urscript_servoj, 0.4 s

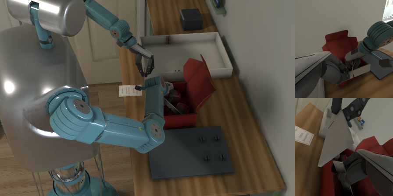R joints 52 6 -75 76 22 -58 35, 498 63 868, 7 -6 -100, 80 60 2, 9, tips 15 35 124, 22 60 126, 4 58 126. L joints 78 63 -101 114 71 -24 47, 431 160 979, -18 -49 -86, -94 33 1, 0, tips 16 -40 124, 22 -52 126, 4 -54 125. Torso joints 390. Base. Camera -10 -899 2049, 27 63 -73, 92 -38 1
servoj([0.9050, 0.0975, -1.3102, 1.3236, 0.3816, -1.0050, 0.6095]) # right
rq_move(231) # right
set_thumb([0.015, 0.035, 0.124]) # right
set_index([0.022, 0.060, 0.126]) # right
set_middle([0.004, 0.058, 0.126]) # right
servoj([1.3585, 1.1006, -1.7557, 1.9877, 1.2472, -0.4209, 0.8175]) # left
rq_move(255) # left
set_thumb([0.016, -0.040, 0.124]) # left
set_index([0.022, -0.052, 0.126]) # left
set_middle([0.004, -0.054, 0.125]) # left
set_torso([0.390])
set_base([0.000, 0.000, 0.0000])

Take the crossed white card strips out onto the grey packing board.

rq_move(255) # right
set_thumb([0.015, 0.041, 0.124]) # right
set_index([0.021, 0.051, 0.125]) # right
set_middle([0.004, 0.051, 0.126]) # right
servoj([1.3880, 1.1706, -1.7577, 1.9161, 1.5808, -0.4220, 0.4615]) # left
set_thumb([0.018, -0.051, 0.120]) # left
set_index([0.020, -0.042, 0.122]) # left
set_middle([0.004, -0.049, 0.123]) # left
